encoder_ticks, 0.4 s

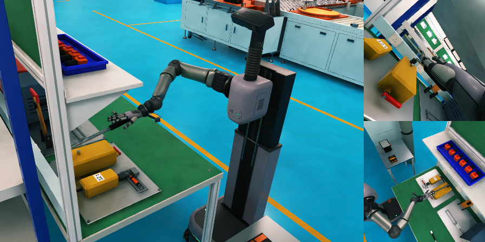R joints 104 72 58 112 9 43 -86, 583 -275 153, 51 -6 -86, 85 -10 51, 41, tips 58 74 73, 29 122 78, 5 132 82, -19 124 79. Torso joints 767. Camera 1219 910 956, -56 -67 -49, -79 61 7
3227,2872,2712,3323,2154,2535,1069,41,58,74,73,29,122,78,5,132,82,-19,124,79,767

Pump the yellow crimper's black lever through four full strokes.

3102,2846,2708,3289,1967,2542,1234,41,57,74,73,29,123,78,4,131,82,-19,124,79,767
